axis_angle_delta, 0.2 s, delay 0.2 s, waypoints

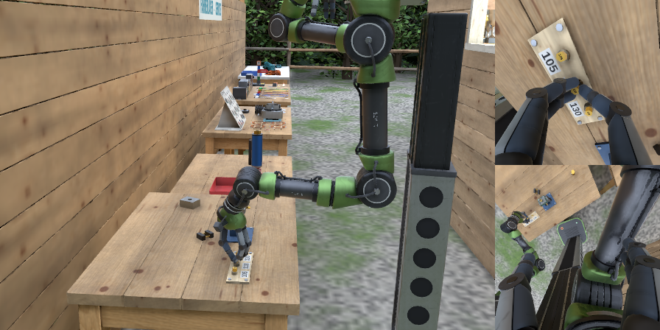R 248 -234 1581, 4 2 -100, -26 -97 -3, 126, tips 0 -75 146, 12 74 147, -12 74 147. L 415 228 888, -13 5 -99, 93 -33 -14, 0, tips 0 10 146, 12 -7 146, -12 -9 147. Base. Camera 51 1556 1544, 23 -94 -27, -97 -25 1

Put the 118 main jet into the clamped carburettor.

right position: 0.0 0.0 0.0; rotation: -0.49 -0.67 -0.56 0.1
left position: 0.6 -2.4 6.1; rotation: 0.01 0.00 -1.00 11.8; gripper: 0.1; thumb: 0.0 -0.6 -0.2; index: 0.0 0.4 -0.2; middle: 0.0 0.5 -0.2
base: 0.0 -0.1 0.0
